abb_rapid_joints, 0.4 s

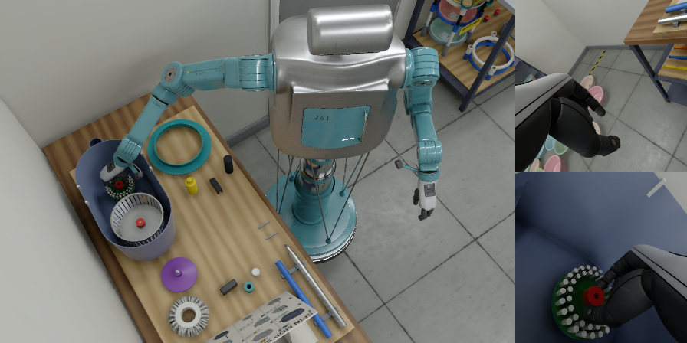R joints -40 51 28 67 37 -38 57, 127 -749 73, -2 5 -100, 23 -97 -6, 16, tips 15 24 124, 15 67 125, 6 43 72. L joints -19 14 3 138 6 -81 15, 319 280 188, 0 0 -100, -99 -13 0, 22, tips 15 -21 124, 15 -72 125, 6 -43 74. Torso joints 466. Base. Camera 979 -244 1775, -46 0 -89, 3 100 -2
T_ROB_R: MoveAbsJ [-39.9,50.6,28.3,66.7,37.2,-37.6,56.9], vmax, fine, tool0;
T_ROB_R: g_MoveTo 16.4;
T_ROB_R: Set_thumb [14.6,23.8,124.2];
T_ROB_R: Set_index [14.8,67.3,125.5];
T_ROB_R: Set_middle [6.4,43.0,72.3];
T_ROB_L: MoveAbsJ [-18.8,14.2,3.2,138.2,5.9,-81.2,15.5], vmax, fine, tool0;
T_ROB_L: g_MoveTo 22.0;
T_ROB_L: Set_thumb [14.8,-20.8,124.2];
T_ROB_L: Set_index [15.1,-72.4,125.0];
T_ROB_L: Set_middle [6.1,-43.2,74.2];
Set_torso [466.0];
Set_base [0.0,0.0,0.0];

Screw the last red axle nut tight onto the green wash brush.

T_ROB_R: MoveAbsJ [-43.0,52.7,26.7,64.9,46.5,-30.2,46.3], vmax, fine, tool0;
T_ROB_R: g_MoveTo 0.0;
T_ROB_R: Set_thumb [15.9,39.1,121.3];
T_ROB_R: Set_index [16.8,55.1,122.3];
T_ROB_R: Set_middle [6.4,43.3,69.5];
T_ROB_L: MoveAbsJ [-18.8,14.2,3.1,138.2,5.8,-81.3,15.5], vmax, fine, tool0;
T_ROB_L: Set_thumb [14.6,-20.5,124.3];
T_ROB_L: Set_index [14.9,-72.6,125.0];
T_ROB_L: Set_middle [6.1,-42.9,74.1];
